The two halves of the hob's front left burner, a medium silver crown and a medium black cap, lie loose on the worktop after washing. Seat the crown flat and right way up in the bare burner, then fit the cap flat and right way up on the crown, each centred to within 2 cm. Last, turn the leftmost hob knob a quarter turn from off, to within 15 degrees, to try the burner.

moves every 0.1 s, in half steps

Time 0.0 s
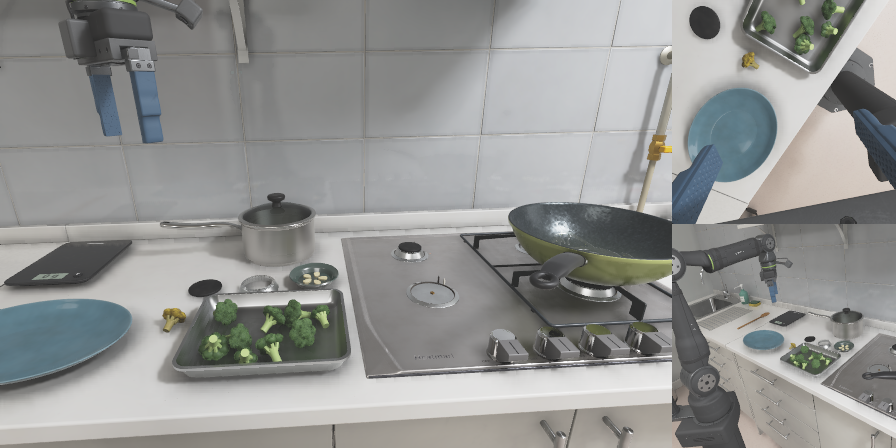C520 R435512367500600500574500433110

R500500500500500500490
R504512510
R512530526500500500475
R522552545
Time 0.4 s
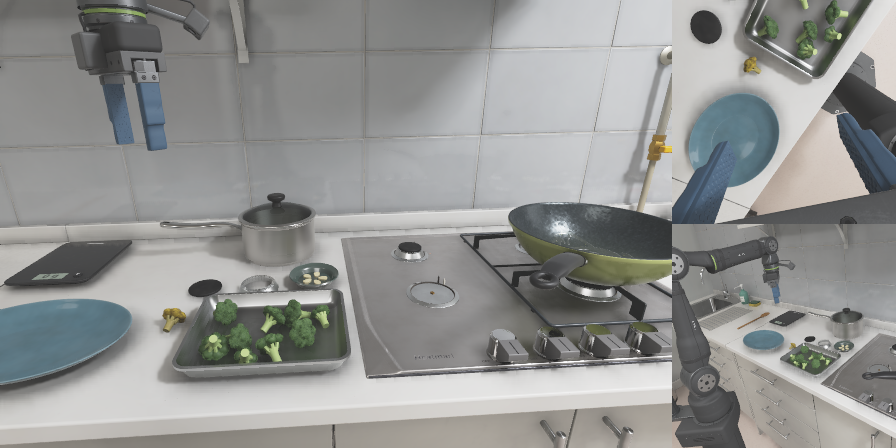C520 R437516370500600500574500433085

R528566558500500500485
R531574566
R531574566500500500484
R531576566
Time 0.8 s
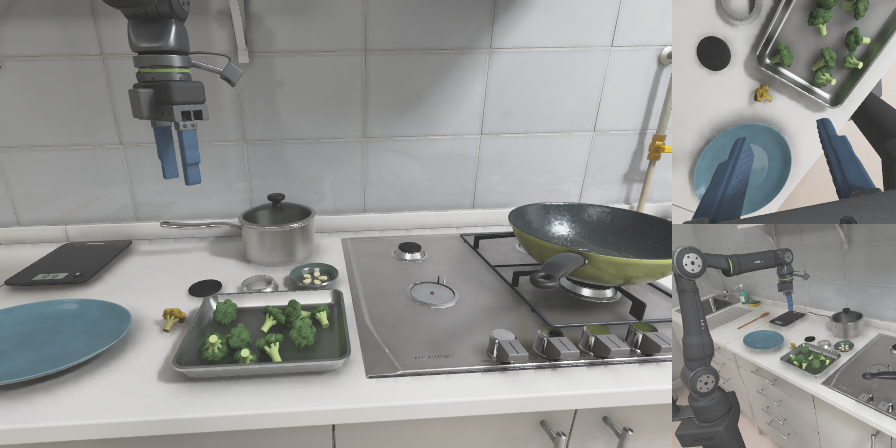C520 R443531384500600499575500433054

R531578568502500500485
R531574566
R531574568502500500484
R531578568
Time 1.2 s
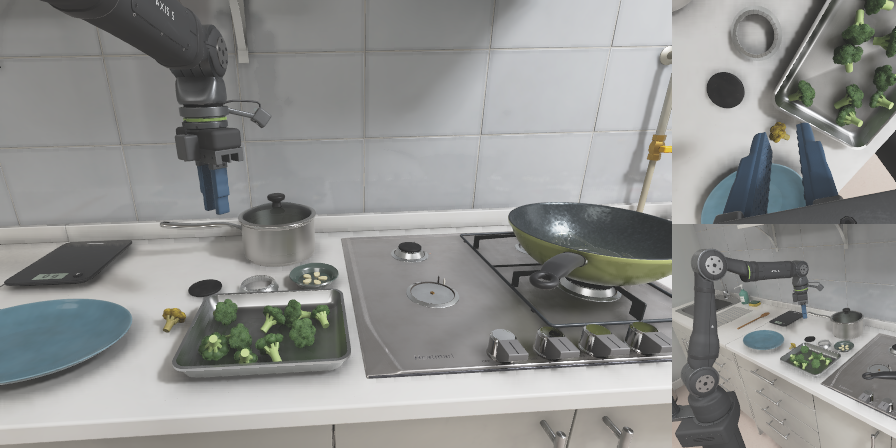C520 R449547398500600500574500433023

R531578564
R528584560
R523588555
R520590545
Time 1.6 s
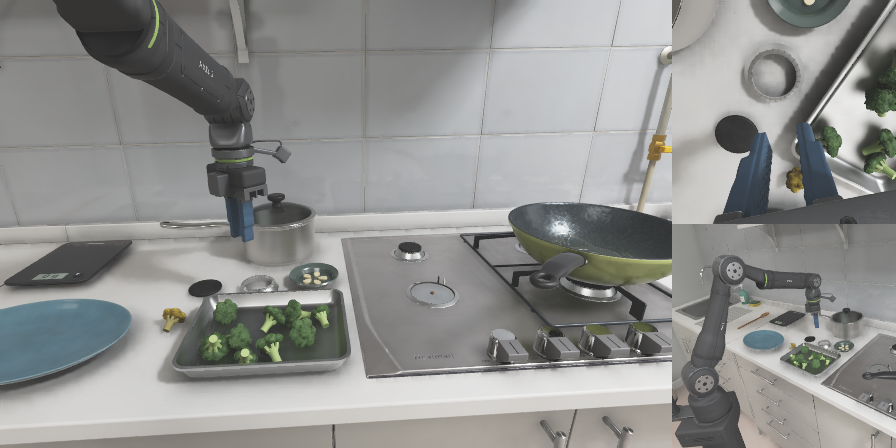C520 R455565410500600500574500433023

R516594534
R511586518
R505572507
R500544502
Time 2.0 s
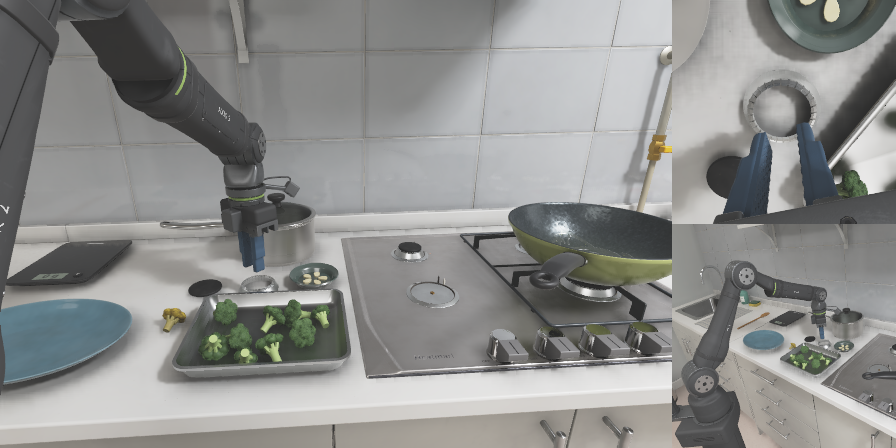C520 R457581413500600500574500433023

R498522500
hold
hold
R502502502
R505520505
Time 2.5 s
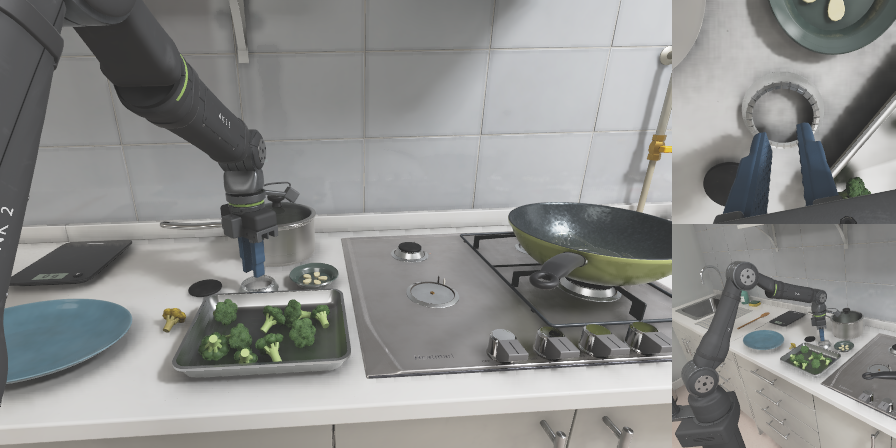C520 R457583413500600500574500433023

R510536509
R507542507
R505534503500500500517
R500520500
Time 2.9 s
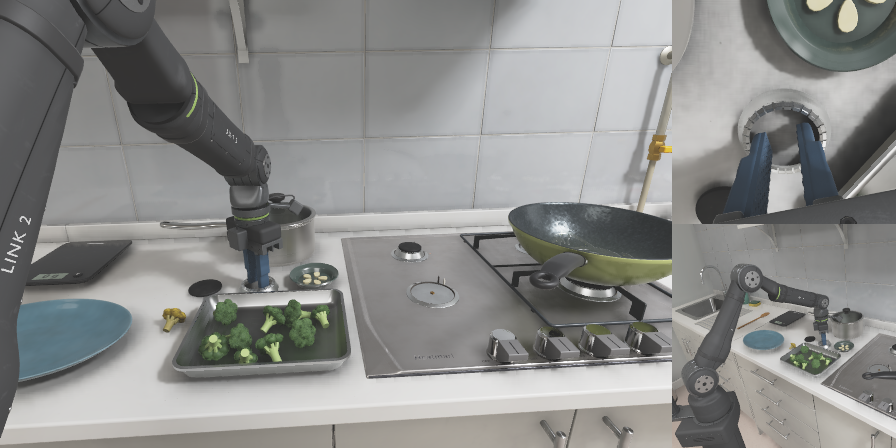C520 R458590415500600500575500433023

hold
R500502500
hold
hold
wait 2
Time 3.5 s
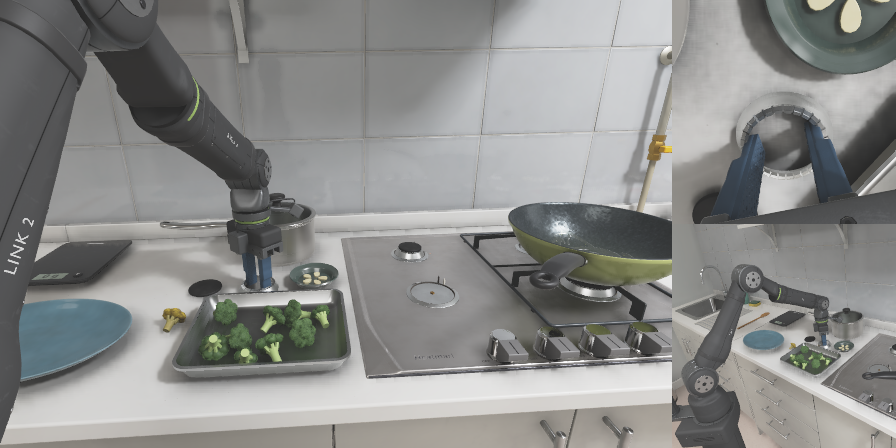C520 R458591415500600500575500433035

R502472500
R510446498
R542434495
R576448492
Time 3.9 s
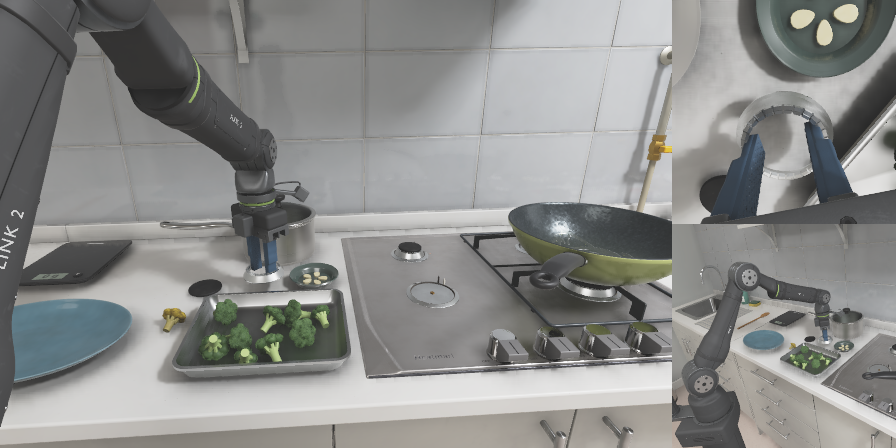C520 R464581414500600500575500433035

R601468488
R607488487
R615496487
R613500488
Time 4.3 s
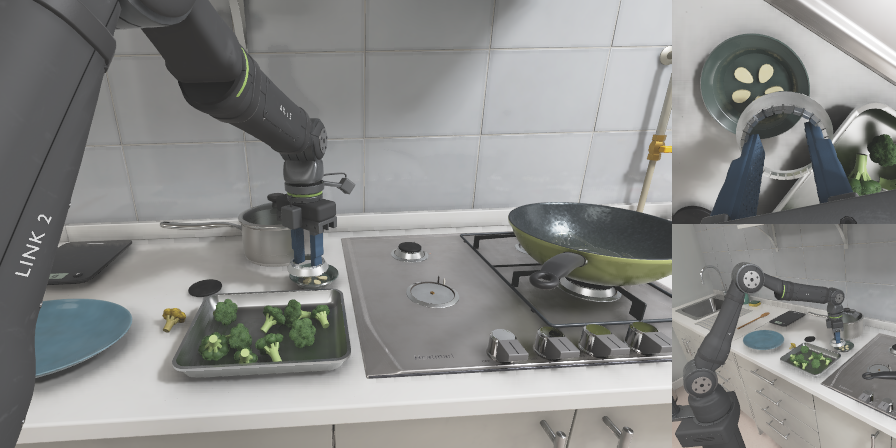C520 R486578411500600500575501433035

R612500488
R610500488
R612500488
R611500486
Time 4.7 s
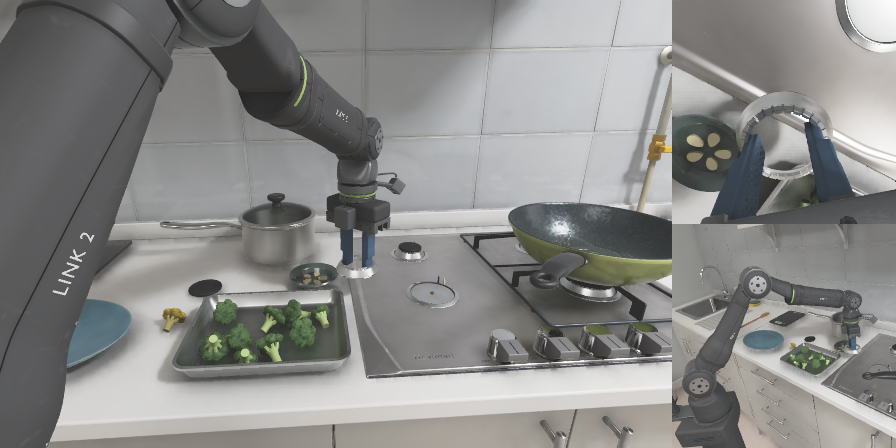C520 R509578409499600500575500433035

R611500486
R612500488
R612504488
R605510487
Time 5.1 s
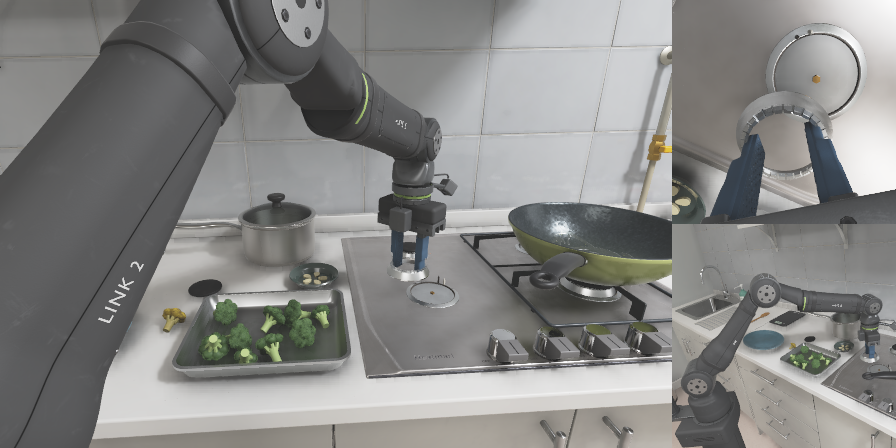C520 R532579406499600500575500433035

R580520491
R552530494
R524522498
R510510498
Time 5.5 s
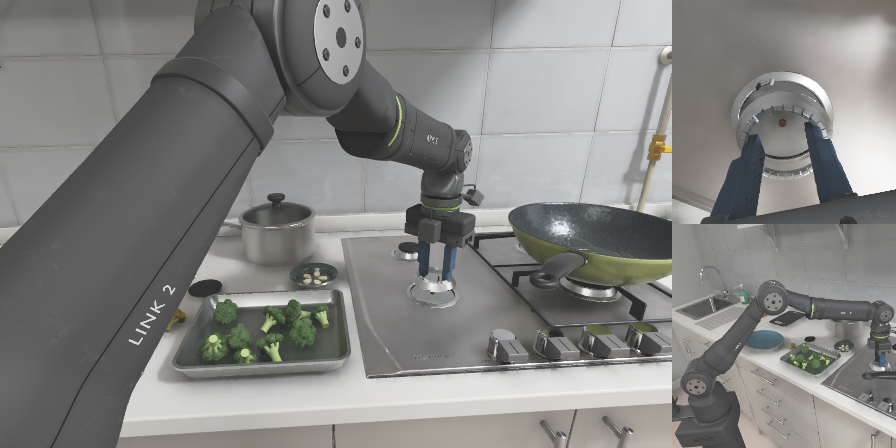C520 R542583405500600500574500433035

hold
hold
hold
R498510502
R498522502
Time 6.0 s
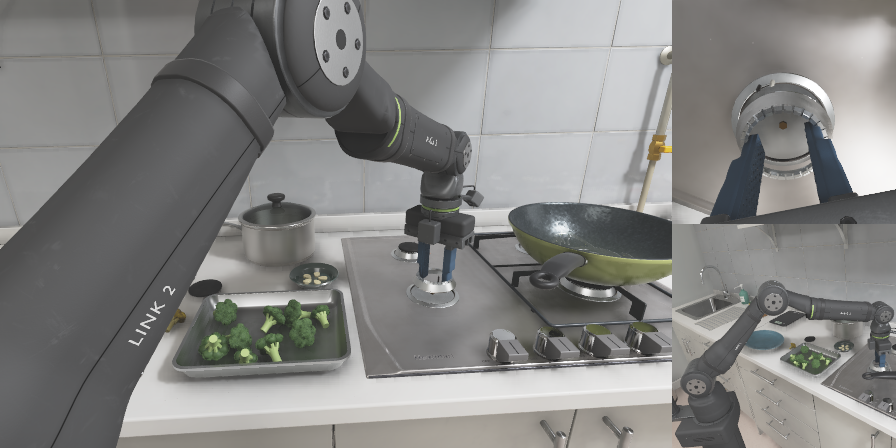C520 R542585405500600500575500433035

R498528502
R498522500
R498518500
R500514500
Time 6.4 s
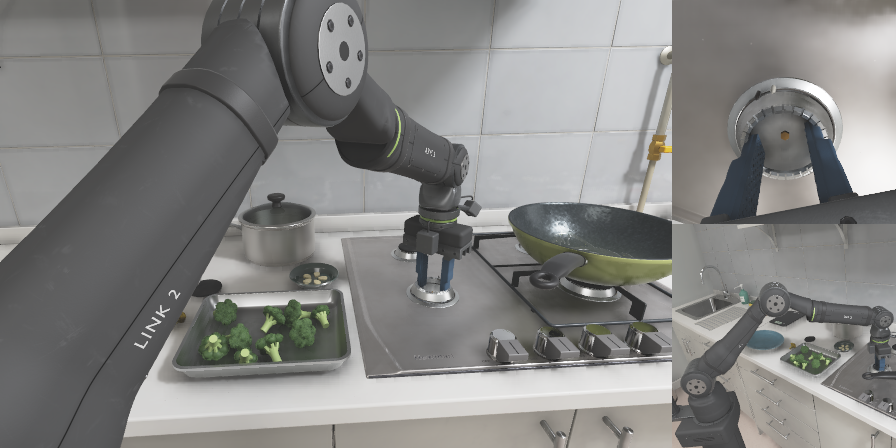C520 R542589405500600500574500433035

R500508500
hold
hold
R500504500498500500497
hold
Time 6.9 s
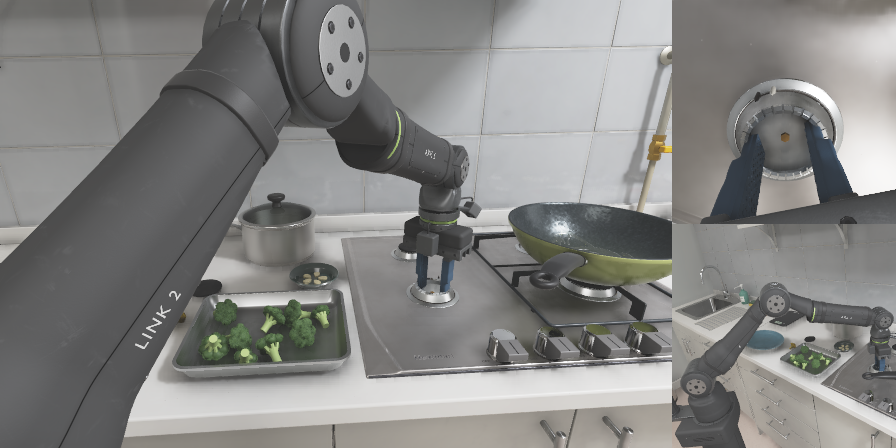C520 R542589406500600500575500433035

hold
R500504500500500500508
hold
hold
R500504500500500500493
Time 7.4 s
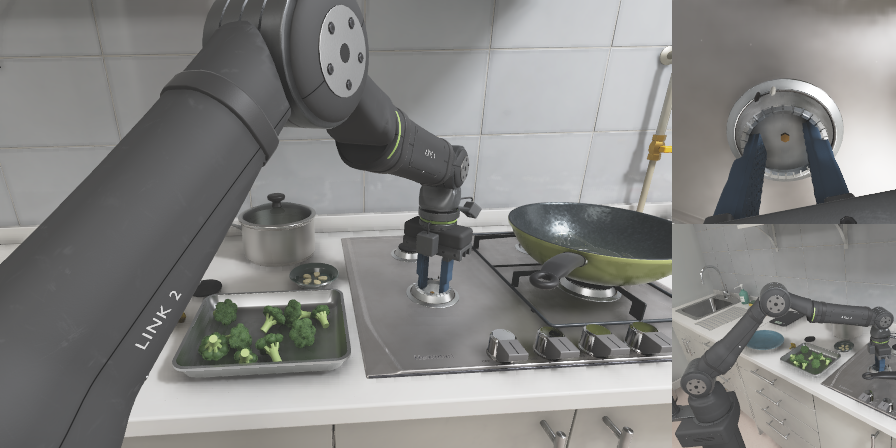C520 R542589406500600500575500433032

hold
hold
hold
hold
hold
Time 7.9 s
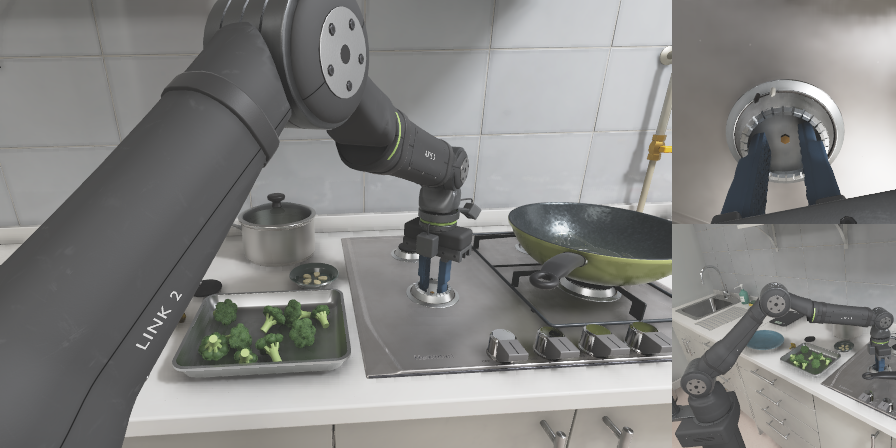C520 R542590406500600500575500433025

R496470501
R486444500500500500503
R452438504
R418456505
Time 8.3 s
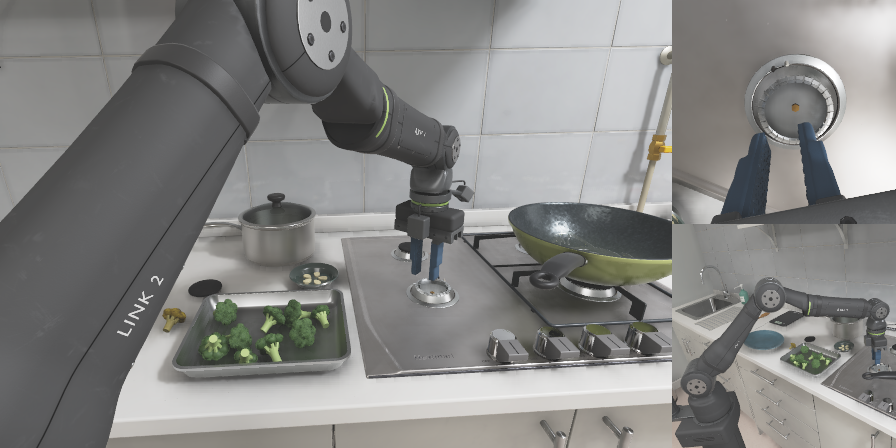C520 R535580406500600500575500433026

R396474509
R390490508500500500512
R386498510
R388500508500500500513
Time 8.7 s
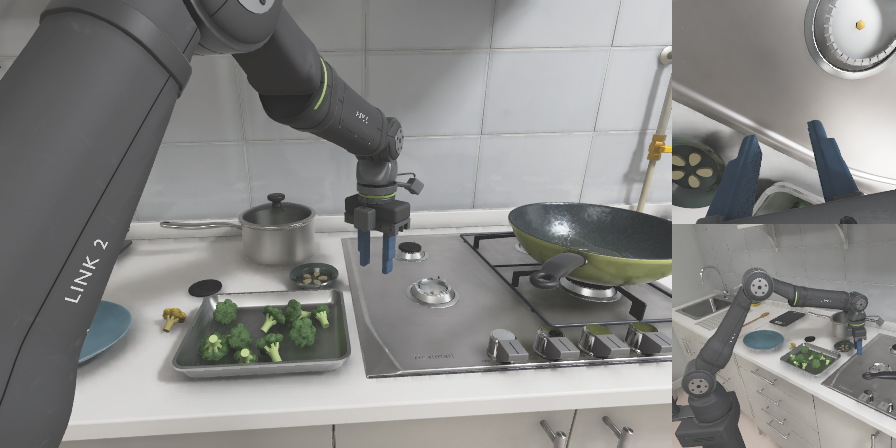C520 R512578408501600500575500433050

R388500508
R384500509498500502512
R384500511
R384500509500500500513
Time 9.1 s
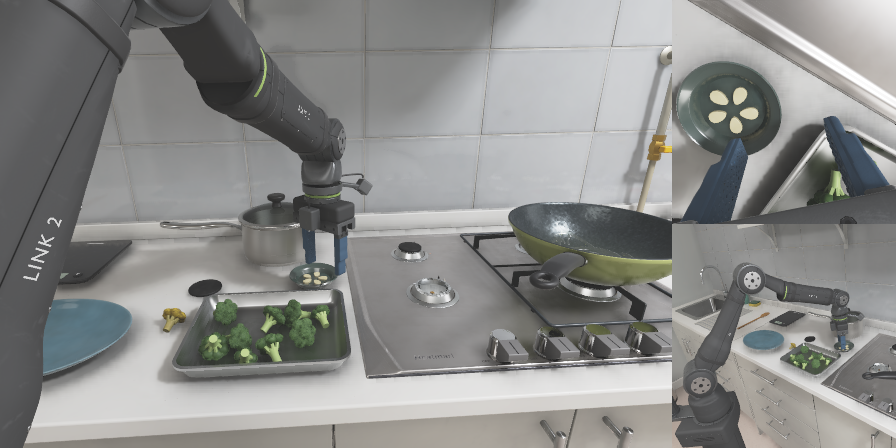C520 R489578410500600500575500433075

R386500508
R384500509500500500506
R388500510
R388500508500500502500
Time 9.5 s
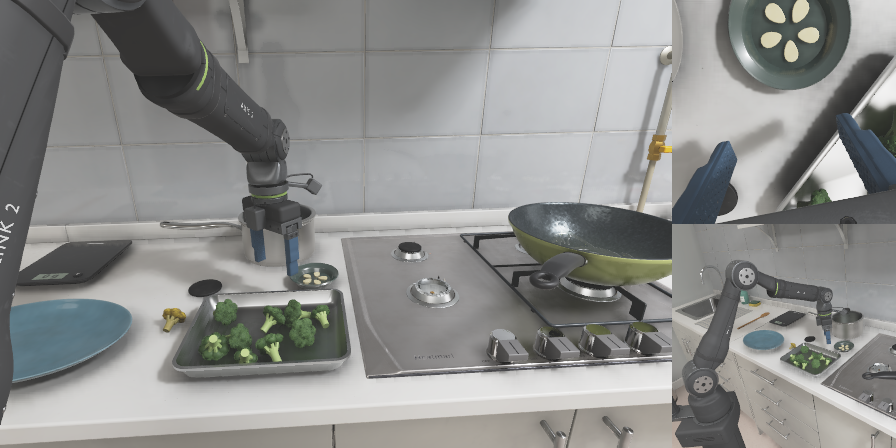C520 R465578411501600500574499433084

R384500509
R386500508
R384502511
R394508507
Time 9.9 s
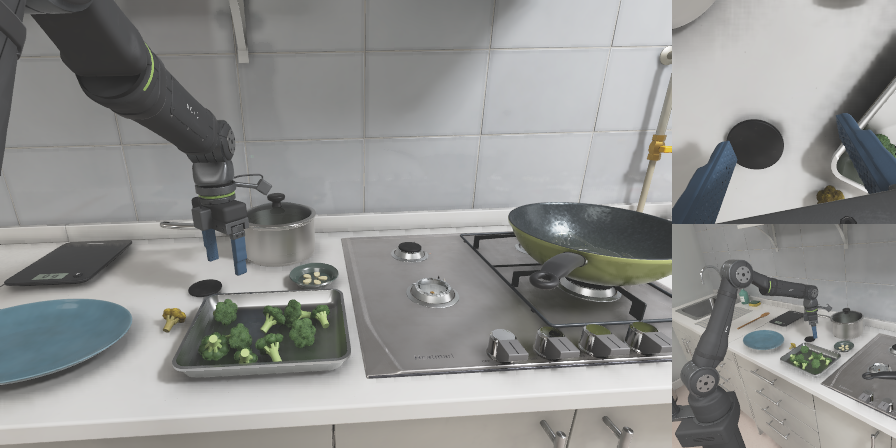C520 R441579413500600500574500433084

R416520506
R444528505
R474522502
hold
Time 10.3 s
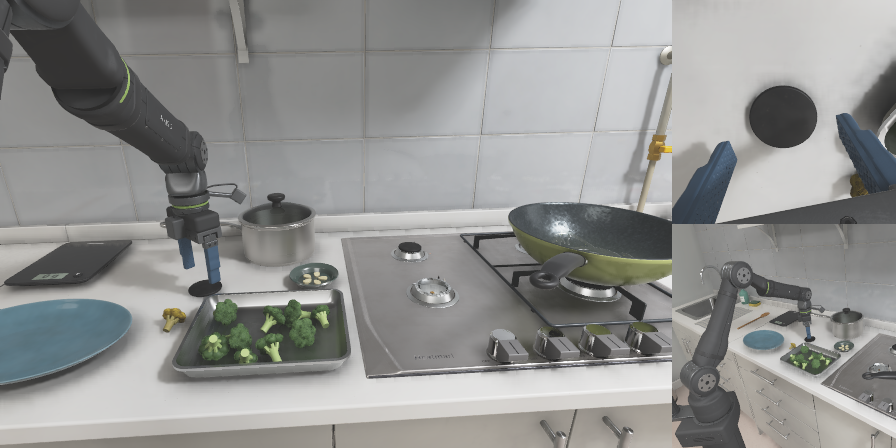C520 R431583414500600500574500433084

R500500500
hold
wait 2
R502520502
R505538503
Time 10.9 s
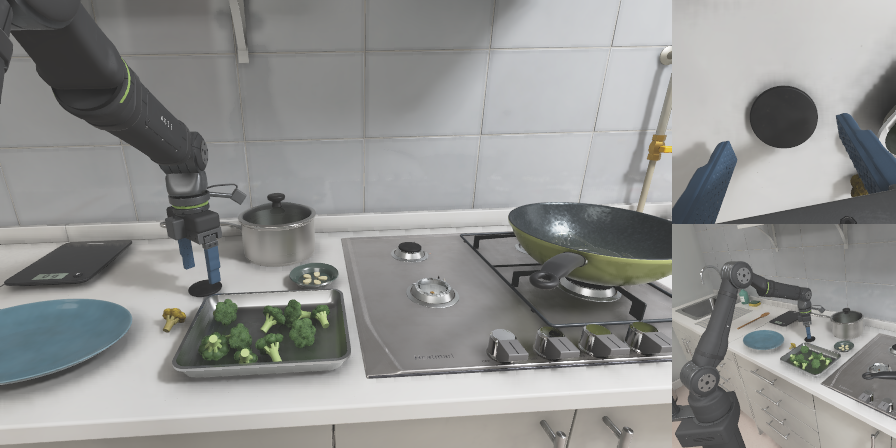C520 R431584414500600500574500433084

R505544503
R502534502
R500520500
hold
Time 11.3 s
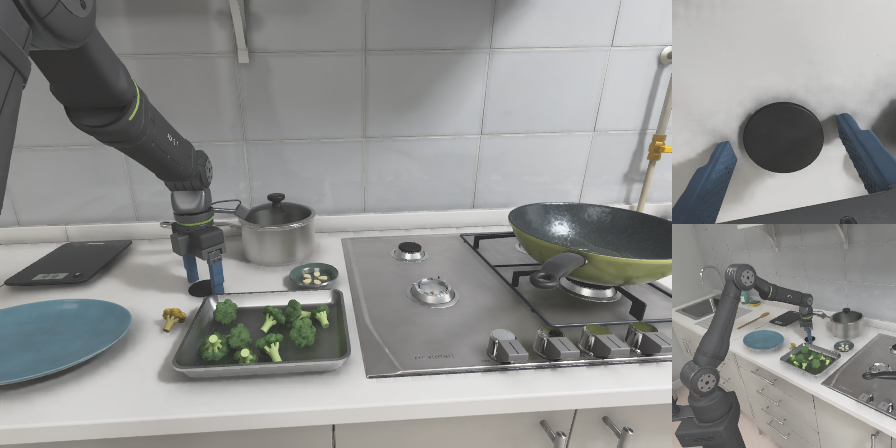C520 R432591414500600500574500433084

hold
R500500500500500500472
hold
hold
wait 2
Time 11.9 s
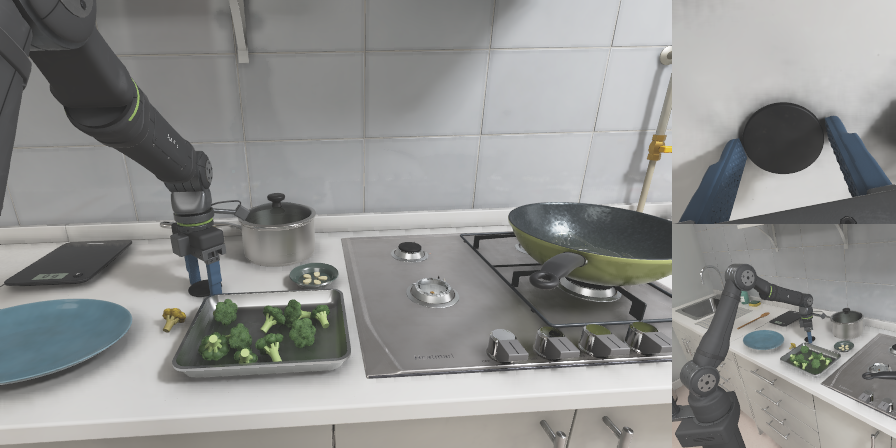C520 R432591414500600500574500433063

hold
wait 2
R502472500
R510444500500500500490
R540432498
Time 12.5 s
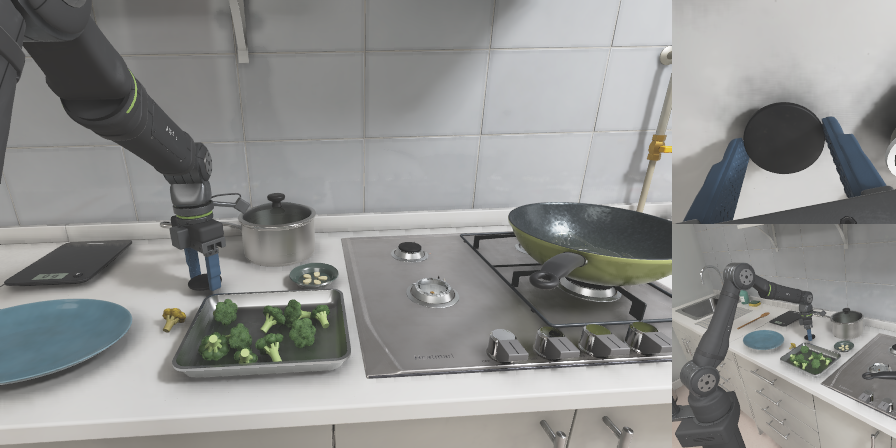C520 R433586414500600500574500433062

R574446494
R602464491
R608488491
R614498490
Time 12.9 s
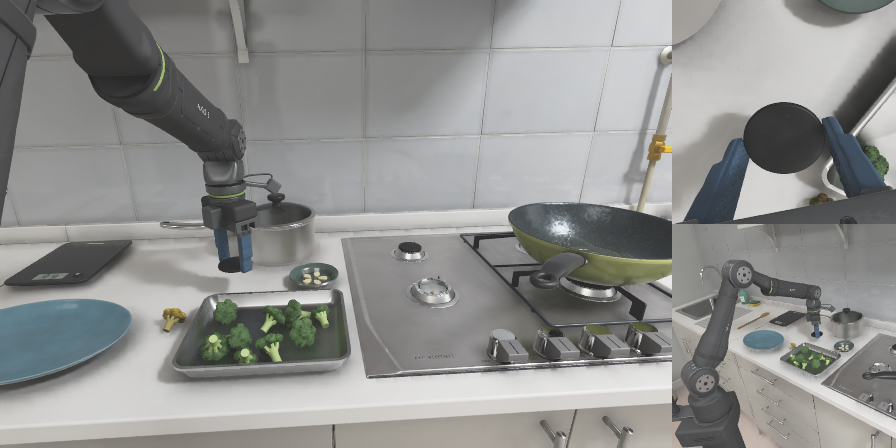C520 R451578413500600500574501433062

R612500490
R614500490
R616500489
R614498492
